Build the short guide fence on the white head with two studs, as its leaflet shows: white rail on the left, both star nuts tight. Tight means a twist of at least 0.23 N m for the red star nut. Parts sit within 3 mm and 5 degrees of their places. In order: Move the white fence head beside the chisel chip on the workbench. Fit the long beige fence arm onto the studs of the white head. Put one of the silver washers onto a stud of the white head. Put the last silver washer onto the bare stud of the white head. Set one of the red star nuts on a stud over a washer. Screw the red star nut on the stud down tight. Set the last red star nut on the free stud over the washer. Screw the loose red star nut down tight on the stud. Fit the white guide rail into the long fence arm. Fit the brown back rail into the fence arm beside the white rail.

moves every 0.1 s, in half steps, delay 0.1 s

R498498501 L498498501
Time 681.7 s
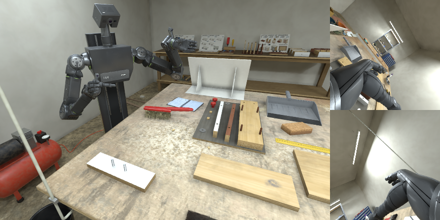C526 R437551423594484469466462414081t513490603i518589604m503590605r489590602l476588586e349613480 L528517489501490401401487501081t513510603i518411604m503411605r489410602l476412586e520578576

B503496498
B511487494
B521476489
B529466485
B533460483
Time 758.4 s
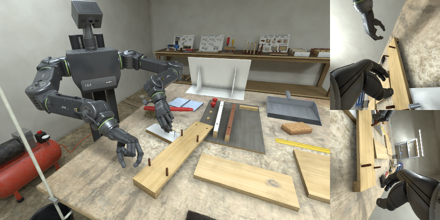C526 R473591347510581443599486498026t512520604i520558605m505559605r491534555l482533550e379555406 L502591399552584482514512598026t512479605i520441605m505441606r492466555l482467550e512556499

R497500499 L479500503497504499500
L492498502
hold
L498498501
hold
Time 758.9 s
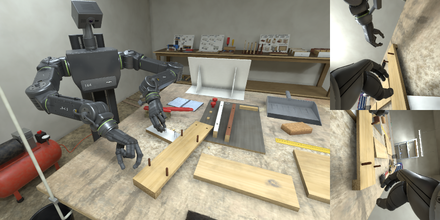C526 R473591346510581442599486498026t512520604i520558605m505559605r491534555l482533550e379555406 L497591399552582478517515597026t512479605i520441605m505441606r492466555l482467550e512557499

hold
B500500501
B504498511
B511494528
B518491543
B520490550
B518491546
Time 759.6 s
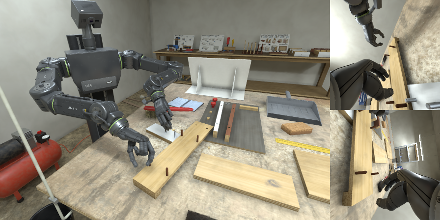C526 R485591349515580443599486506026t512520604i520558605m505559605r491534555l482533550e388555401 L506591403554582482510515598026t512479605i520441605m505441606r492466555l482467550e513557503

B513494532
hold
hold
B500500500
hold
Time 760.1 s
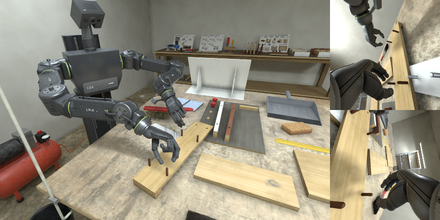C526 R502591352520581444598486515026t512520604i520558605m505559605r491534555l482533550e399555395 L517591409555582487500515599026t512479605i520441605m505441606r492466555l482467550e514557510

hold
hold
hold
hold
R494520501500502500500 L497520499
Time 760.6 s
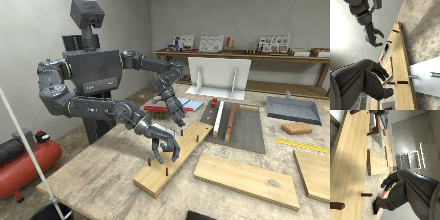C526 R502591353520581444598486515026t512520604i520558605m505559605r491534555l482533550e399555395 L517591409555582488500515599026t512479605i519441605m505441606r492466555l482467550e514557510

R492540497500504500500 L497542495499502498500
R493550499 L497552495
R494544501 L498546496
R495536503 L498538501
R495530503 L496532502
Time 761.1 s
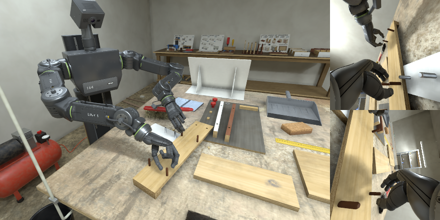C526 R501597352519581444598486514026t512520604i520558605m505559605r491534555l482533550e399559396 L517597408556582487501515599026t512479605i519441605m505441606r492466555l482467550e513561509

R496520502 L498520501
L498510501
hold
hold
hold
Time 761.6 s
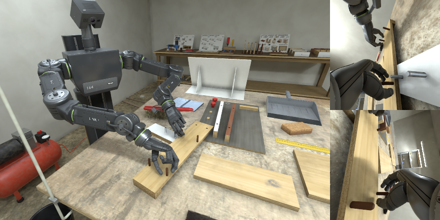C526 R501603352519581444598486514026t512520604i520558605m505559605r491534555l482533550e400561397 L517603408556582487501515599026t512479605i519441605m505441606r492466555l482467550e513563509

hold
hold
hold
R497498504
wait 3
Rt500505500i500495500m500495500 Lt500495500i500504501m500506500
hold
Rt500505500i500494500m500495500 Lt500495500i500505500m500506500
Rt500504500i500494500m500495500 Lt500495500i500507500m500506500
Rt500504500i500494500m500495500 Lt500496500i500506500m500506500
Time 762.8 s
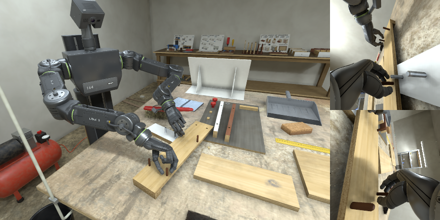C526 R501603352519581444598486514016t512525604i520553605m505554605r491534555l482533550e400561397 L517603408556582487501515599016t512475605i520445606m505447606r492466555l482467550e513563509

Rt500504500i499494500m500495500 Lt500495500i500506500m500506500
Rt500504500i499494500m500495500 Lt500495500i500507500m500506500
Rt500505500i500494500m500495500 Lt500495500i500507499m500502499
Rt500505500m500499500 Lt500499499i500505499m500503498
Rt500503499i500497499m500498499 Lt501494497i499503498m499505497
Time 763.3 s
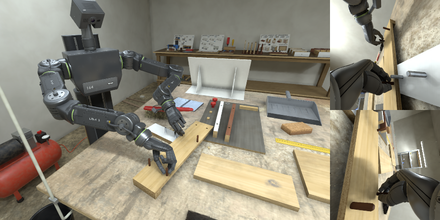C526 R501603352519581444598486514004t513530605i520545606m505548606r491534555l482533550e400561397 L517603408556582487501515599003t512469605i520453606m506454607r492466555l482467550e513563509

Rt501507497i499497498m500495497r500500499l500500499 Lt501493497r500500498l500500498
Rt501509497i498496498m499493497r500500497l501500498 Ll501500498
Rt501506498i499498499m499495498 Lr500500497l501500498
Rm500495498l501500498 Li499504499m500503499l501500498
Rr500500498l500500498 Lr500500498
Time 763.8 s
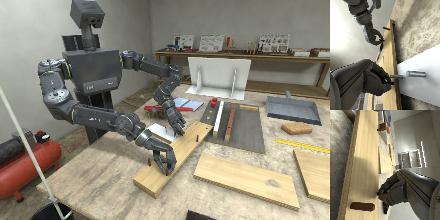C526 R501603352519581444598486514001t513532604i520542605m505547606r491534553l483533548e400561397 L517603408556582487501515599001t512468604i520454605m505455605r492467553l483467548e513563509

Rr500500498l500500498
hold
Lr500499498l500499499
R496494502t500506498r500501498l500501499 L498494501
R496480502 L498482501
R496464502 L498466501
R496452502 L496454502
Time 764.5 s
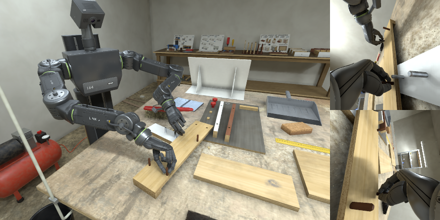C526 R501601352519581444598486514001t513531604i520542605m506547606r492535549l482534545e400561396 L517602408556582487501515599001t512468604i520454606m505455606r492466550l483466545e513563509

R495448503 L494448501r499499499l500499499
R487448502t500507498m499494497l500500499 L491448500t500493498i499505498m500504498
R477452498t500508498m499493497r500501499l500501499 L480450496502502499500t501492498
R456466493500502500500t501509497i499497499l500501499 L460466491t501491497r500499498l500500499e499480476
R434482488502504499500r500501499l500501499e436494465 L439480485500504500500e494490465
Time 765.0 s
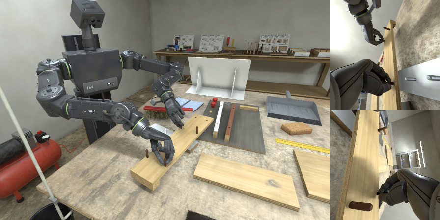C526 R499591352519581444598486514000t513532605i520542605m506547606r492535549l482535544e397557394 L515592407556582487502515599001t512468604i520454605m505455606r491465549l482465544e514559509

R419494484502504499500r500501499 L427492482500504500500l500500499
R413498482500504500500i500498499m499493496r500501499l500500499 L421496481500504500500
R412500483500504500500 L421500481500504500500
R414500484500504500500 L421500481500504500500
R414500484500504500500 L421498481500504500500
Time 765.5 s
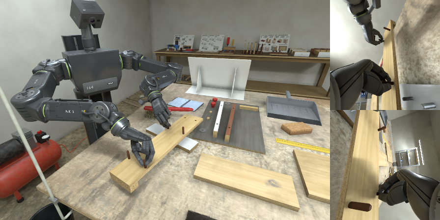C526 R483590348518580443598486511000t513532604i520541605m505546606r492536548l481535543e381556386 L500590403555582485505515599001t512468604i520454606m505455605r492464547l482465543e512559501

R414500484500504500500 L421498481500504500500
R413500482501504502500 L421498481500504500500
R414500484503506501500 L423498480499504498500e476494447
R421500485 L429498483500504500500e480476450
R434500488500504500500 L439498485500504500500e482470455
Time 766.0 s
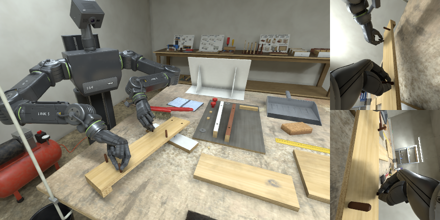C526 R464590344516581443599486507000t513532604i520541605m505546605r492536547l481535543e363557383 L484591399555582484507515599001t512468604i520454605m505456605r492464547l482465543e507560491

R456500493t500509497i499500501r500500499 L461498493e491474473
hold
L494498501
hold
L499498503
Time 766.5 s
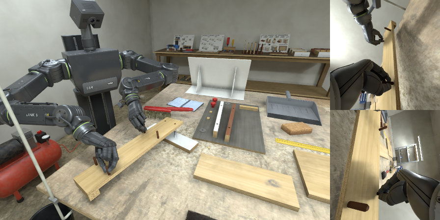C526 R457591343515581443599486506000t513532604i519542606m505547606r492536547l481535543e355557383 L477591397555582483509514599000t513468604i520454606m505456605r492464547l482465543e505556485

hold
hold
hold
L502498504
R502496504
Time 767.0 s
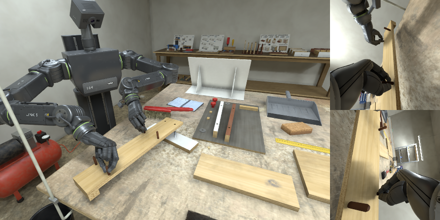C526 R457591343515581443599486506000t513532604i519542605m505547606r492536547l481535543e355557383 L477591397555582483509514599000t513468604i520454606m505456605r492464547l482465543e505556485

hold
Lt500492498i499506498
R499498503
hold
Rt499508497i500499499
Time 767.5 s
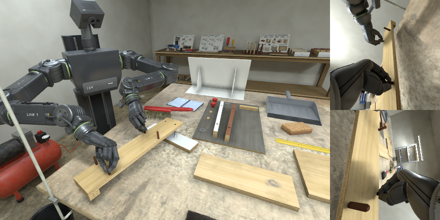C526 R458591343515581443599486506000t513532604i519542605m505547606r492536547l481535543e356557383 L478591397555582483509514599000t512468604i520454606m505456605r492464547l482465543e505556485

hold
hold
Rt499509497i501502500
hold
hold
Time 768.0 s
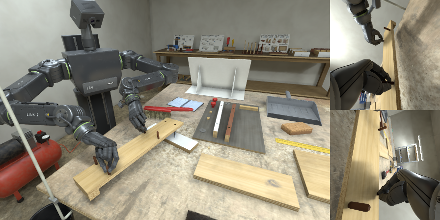C526 R458591343515581443599486506000t512532604i519539604m505547606r492536547l481535543e356557383 L478591397555582483509514599000t512468604i521454606m505456605r492464547l482465543e505556485

R499502503502500504500 L499502503502500504500
R502508504504498509500 L497506504504498507500e502490499
R502512504505498511500 L497508504505498511500e501486497
R502510504504498509500 L498508505504498509500e501484497
R499506503 Lt500492497i498507497m500503499e503488501
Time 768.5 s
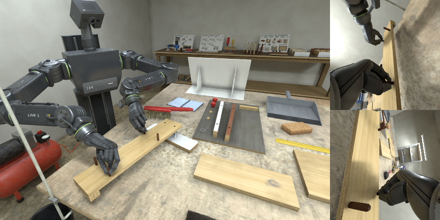C526 R458593343512583445599490507000t512532604i519539604m505547606r492536547l481535543e357557383 L477592397551585485507513599000t512468604i521454606m505456605r492464547l482465543e505555485

Rm500491496
R499498503 L499498503501500502500
hold
Rm499492496
R499496503500500500500
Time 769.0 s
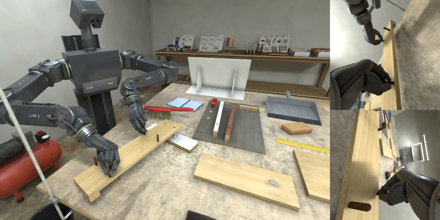C526 R458593343511583446599492507000t512532604i519539604m505547606r492536547l481535543e358557383 L477593397550586486507512599000t512468604i520454605m505456606r492464547l482465543e505553485

hold
Rm500491495
R499498503
hold
hold
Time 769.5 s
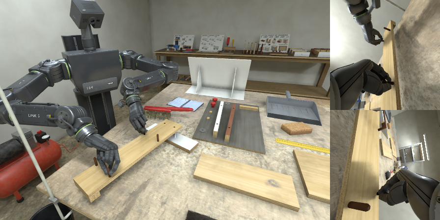C526 R458593343511583446599492507000t512532604i519539604m505547606r492536547l481535543e358556383 L477593397549586486507512599000t512468604i520455605m505456606r492464547l482465543e505553485

hold
R499500503 L499500503
R498502501 L501504502
R498504501501500502500
R498504501 L499504503
R501504502 L498502501
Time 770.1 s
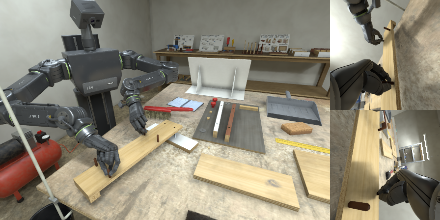C526 R458594343511584446599492507000t512532604i519539605m505547606r492536547l481535543e358557383 L477594397550586487507512599000t512468604i520454605m505456606r492464547l482465543e505554485

L500502500
L501500502
R500498504 L500500504
R498498505 L498498505
L496498506
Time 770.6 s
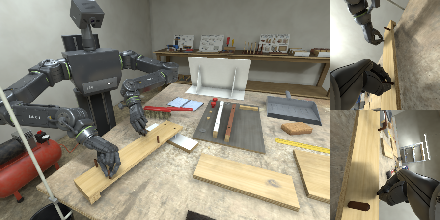C526 R458595343510584446599493507000t512532604i519539605m505547606r492536547l481535543e358557383 L477595397550586487507512599000t512468604i520455605m505456606r492464547l482465543e505554485

R496498502 L496498502
hold
R498500501 L500500500
R501500502
L502498504
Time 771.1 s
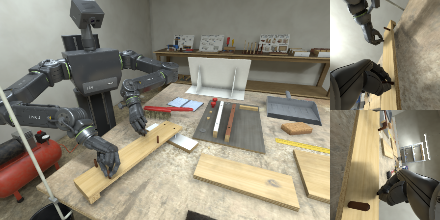C526 R457595343510584446599492507000t512532604i519539605m505547606r492536547l481535543e358557383 L477595397550586487507512599000t512468604i520455605m505456606r492464547l482465543e505554485

R502498504
R500498504 L500498504
R497498504 L497498504
hold
R496498502 L496498502
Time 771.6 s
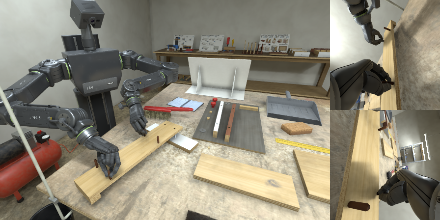C526 R458596343510584446599493507000t512532604i519540605m505547606r492536547l481535543e358557383 L477595397549586486507512599000t512468604i520455605m505456606r492464547l482465543e505554485

R498500501 L498500501
R499502503 L501502502
hold
hold
hold
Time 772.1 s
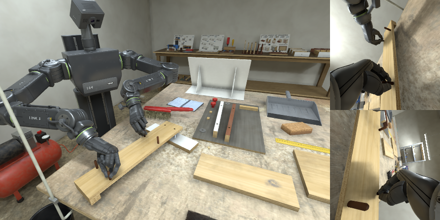C526 R457596343510584446599493507000t512532604i520540605m505547606r492536547l481535543e358558383 L477596397550586487507512599000t512468604i520455605m505456606r492464547l482465543e505555485

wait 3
R501492502 L499494503
R501488502 L499490503
R501486502e504488498 L499488503
R501488502 L501488502
L501490502
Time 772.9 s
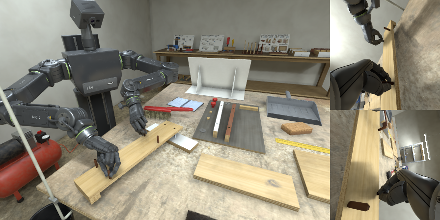C526 R458595343510584446599493507000t512532604i520540605m505547606r492536547l481535543e358557383 L477595397549586486507512599000t512468604i520455605m505456606r492464547l482465543e505554485

Lt501491497i498505498m500503498
R499496503
hold
hold
hold
